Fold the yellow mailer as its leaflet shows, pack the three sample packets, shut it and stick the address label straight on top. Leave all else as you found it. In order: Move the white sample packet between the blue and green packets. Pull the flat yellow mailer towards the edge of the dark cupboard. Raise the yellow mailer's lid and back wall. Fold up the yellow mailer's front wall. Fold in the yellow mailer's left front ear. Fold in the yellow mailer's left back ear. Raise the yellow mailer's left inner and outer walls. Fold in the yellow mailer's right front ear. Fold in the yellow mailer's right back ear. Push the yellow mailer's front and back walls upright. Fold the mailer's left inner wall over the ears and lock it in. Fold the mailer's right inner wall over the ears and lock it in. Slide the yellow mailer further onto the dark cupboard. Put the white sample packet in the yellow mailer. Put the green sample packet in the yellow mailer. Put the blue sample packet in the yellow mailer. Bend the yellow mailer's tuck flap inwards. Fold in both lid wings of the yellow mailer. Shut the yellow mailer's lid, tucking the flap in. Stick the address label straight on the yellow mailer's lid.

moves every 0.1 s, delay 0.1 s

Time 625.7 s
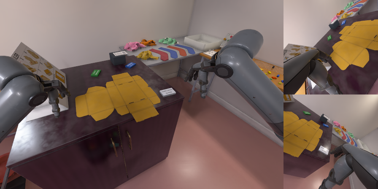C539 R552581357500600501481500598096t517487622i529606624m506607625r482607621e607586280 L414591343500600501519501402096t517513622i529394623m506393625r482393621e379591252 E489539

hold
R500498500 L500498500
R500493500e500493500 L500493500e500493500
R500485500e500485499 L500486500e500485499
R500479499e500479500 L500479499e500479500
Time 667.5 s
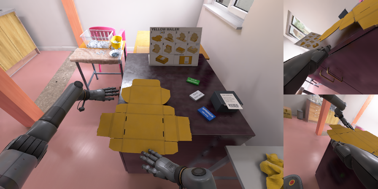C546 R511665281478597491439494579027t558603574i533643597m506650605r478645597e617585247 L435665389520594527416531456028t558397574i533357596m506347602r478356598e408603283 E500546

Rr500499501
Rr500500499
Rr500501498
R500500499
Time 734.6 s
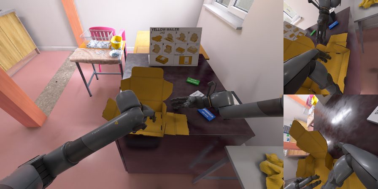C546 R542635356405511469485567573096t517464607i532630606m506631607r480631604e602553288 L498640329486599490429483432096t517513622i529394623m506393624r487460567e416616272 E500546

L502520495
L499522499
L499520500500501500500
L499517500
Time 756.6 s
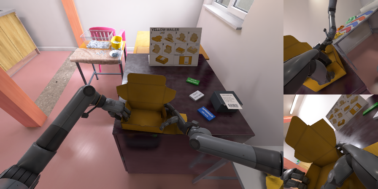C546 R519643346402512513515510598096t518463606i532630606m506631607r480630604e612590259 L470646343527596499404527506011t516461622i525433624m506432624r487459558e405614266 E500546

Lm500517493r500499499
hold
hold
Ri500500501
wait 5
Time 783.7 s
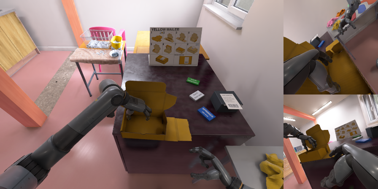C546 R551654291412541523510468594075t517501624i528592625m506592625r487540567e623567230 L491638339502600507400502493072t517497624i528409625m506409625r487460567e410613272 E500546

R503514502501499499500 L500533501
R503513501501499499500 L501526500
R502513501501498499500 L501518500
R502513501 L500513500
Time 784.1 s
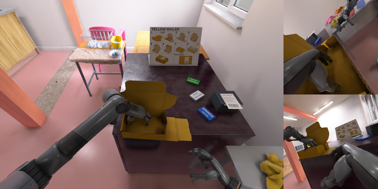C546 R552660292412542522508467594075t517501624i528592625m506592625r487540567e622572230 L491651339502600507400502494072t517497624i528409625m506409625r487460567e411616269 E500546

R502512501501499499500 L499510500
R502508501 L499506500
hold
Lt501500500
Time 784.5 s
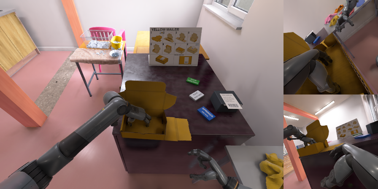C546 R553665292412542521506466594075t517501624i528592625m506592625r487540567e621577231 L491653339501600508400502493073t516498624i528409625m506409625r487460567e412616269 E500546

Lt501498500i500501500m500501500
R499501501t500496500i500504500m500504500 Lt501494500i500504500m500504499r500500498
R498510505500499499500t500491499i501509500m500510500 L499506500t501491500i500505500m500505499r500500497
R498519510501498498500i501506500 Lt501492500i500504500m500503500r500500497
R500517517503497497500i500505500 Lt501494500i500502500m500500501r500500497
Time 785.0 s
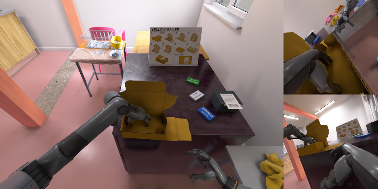C546 R553666293412543521505465594084t517497624i528597625m506597625r487540567e620579231 L491653339501600508400502493070t516497623i528410625m506412624r487460565e412616269 E500546

R502510522503496496500t500498500 Lt501496501m500498501r500500497
R503504526503496496500 Li500501500m500498500r500499498
R504499525503496496500 Lt500497501m500498500
R505490518504495496500 Lt500498500i500500501r500500501
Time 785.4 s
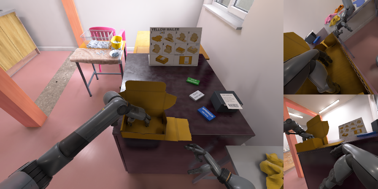C546 R553671302413546518498461592094t517491623i529602625m506602625r487540567e618585235 L491653339501600508400501493070t516497624i527411624m506412625r487460561e412616269 E500546

R506481510504494495500 Lr500500502
R506475506505494495500e508475506 Li500499500m500499500
R505472505506493495500 Lr500500502
R503472506506493494500
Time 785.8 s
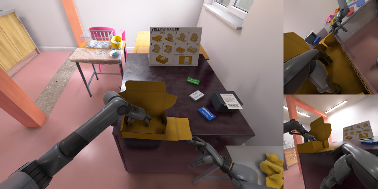C546 R556664307415552514487456589094t517492623i529602625m506602625r487540567e620578239 L491653339502600507400502493071t516498623i527411625m506410625r487459563e412616269 E500546

R500474506506493494500 Lt501499500
R497474507507491493500 Lr500500501
R496476508507490492500
R497485506505493495500i500502499
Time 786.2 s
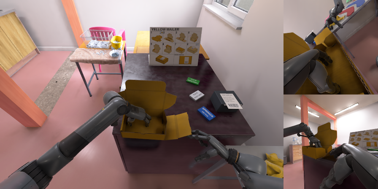C546 R557653309420559509472449582093t517492623i528600625m506602625r487540567e623567240 L491653339501600507400502493071t516498623i527411625m506410625r487459564e412616269 E500546

R499495502
Ri500503499 Lr500500501
Ri500503499
hold
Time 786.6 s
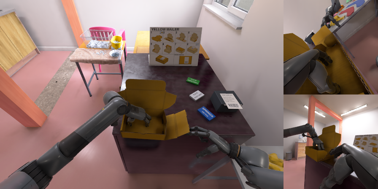C546 R556649310422563507465447577093t517492623i529601625m506602625r487540567e623564241 L491653339501600507400502494071t516498623i527411625m506410625r487459565e412616269 E500546

hold
R499500502i500503499
hold
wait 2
R497495504501498499500t500506500i499494500m500495500
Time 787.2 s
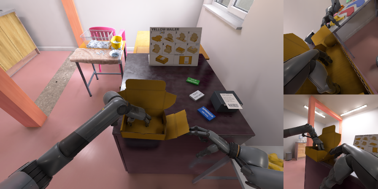C546 R556649310422562507465447577094t517492623i529602624m506602625r487540567e623564241 L491653339501600507400502494071t516498623i527411625m506410625r487459566e412616269 E500546

R495490507503497497500t500512500i499488500m500489500
R494489507503496496500t500512500i499487500m500488500
R493489507503495496500t500510500i499488500m500488500
R493490508504494496500t500512500i499488500m500488500
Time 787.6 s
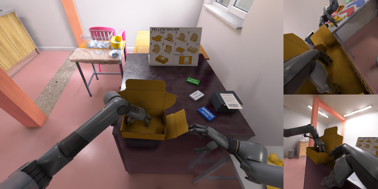C546 R554645312425565506459446574069t517504624i527588625m506591625r487540567e623562241 L491653339501600507400502494071t516498623i527411625m506410625r487459566e412616269 E500546

R492491508505494496500t500513500i499488500m500488500
R491491508505494495500t500511500i499488500m500488500
R490492508505493494500t500509500i500495500m500488500
R490493508505493494500t500508500i500495500m500495500
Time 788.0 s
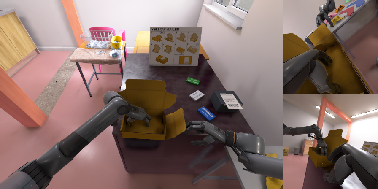C546 R550641316429570504448444565039t517518624i526572625m506575625r487540567e623561243 L491653339501600507400502494071t516498623i527411625m506410625r487459566e412616269 E500546

R490493508506493494500t500503500m500496500
R489493508506493494500i500501500m500499500
R488493509506492494500t500503499i500498500m500496499r500500499
R488494509506492494500t501508498i500496499m500495498r500500497
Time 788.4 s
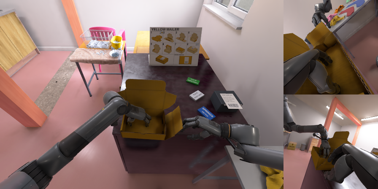C546 R546638319436576503437444554031t517522624i526569624m506570625r487540567e622560246 L491653339501600507400502494071t516498623i527411625m506410625r487459566e412616269 E500546

R489494508506492494500t501510498i500495499m500495499
R488495508506492494500t500499501i500503501m500502501r500500501
R488495508506493493500i500505501
R488496507506493493500m500504501
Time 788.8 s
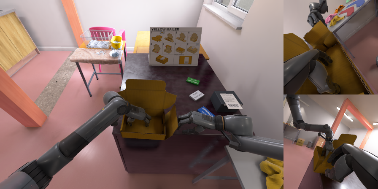C546 R541635322443582503425446540022t517528623i525566624m506567624r487540566e622561250 L491653339501600507400502494071t516498623i527411625m506410625r487459566e412616269 E500546

R487496507506492494500i500503500
R487496508506492494500i500501500
R487497507506492493500m500502500
R487497507506492493500i500499500
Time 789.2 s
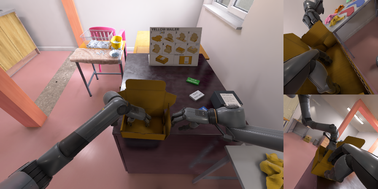C546 R536634325451587505416451525028t517525624i526570625m506569624r487540567e621561255 L491653339501600507400502494071t516498623i527411625m506410625r487459566e412616269 E500546

R488497506505493494500
R493498504503496497500m500502501
hold
hold
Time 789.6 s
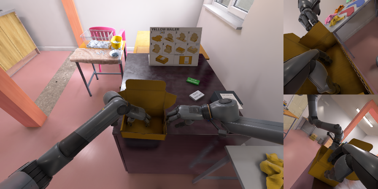C546 R532633327457590507411456515028t517525624i526569625m506570625r487540567e619561259 L491653339501600507400502494071t516498623i527411625m506410625r487459566e412616269 E500546

R500501501500500500500
hold
R496502500500498498500m500501500
R489504499499496495500m500499500
R484506499498496493500
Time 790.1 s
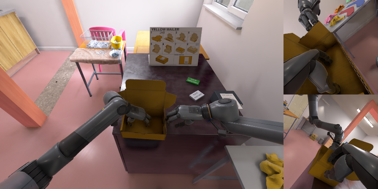C546 R532633327458590507411457514028t517525624i526569625m506570625r487540567e619561260 L491653339501600508400502494071t516498623i527411625m506410625r487459566e412616269 E500546

R483507500499497491500
R485510501499499490500m500501500
R487514501498499488500
R491516501498499488500i500503501
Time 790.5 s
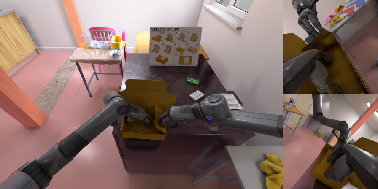C546 R526636327469595504406469511026t517525624i525567624m506568625r487540567e616560267 L491653339501600508400502494071t516498623i527411625m506410625r487459566e412616269 E500546

R495517501498500490500i500503501
R499519500499500492500m500503502
R501520501499500494500
R503516501i500499500m500501502
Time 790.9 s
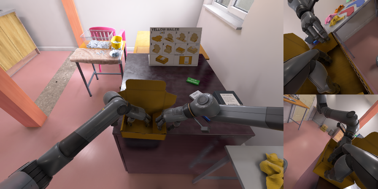C546 R524642327483599502402483511028t517525624i526570625m506569624r487540567e613559275 L491653340501600508400502493071t516498623i527410625m506410625r487459566e412616269 E500546

R503509502
Rm500499500 L499506500
Ri500498499m500498499
Rm500497499
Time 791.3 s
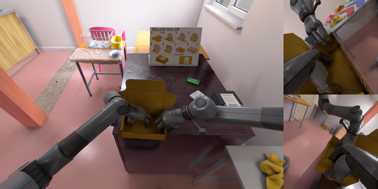C546 R524646327485599502402485511030t517525624i526570625m506572626r487540567e612560276 L491653339501600508400502494071t516498623i527410625m506410625r487459566e412616269 E500546

Rt500506499m500498499
R502502501500500501500i500499500
R503501501500500502500i500501500
R504501501500501503500t500503500m500499500
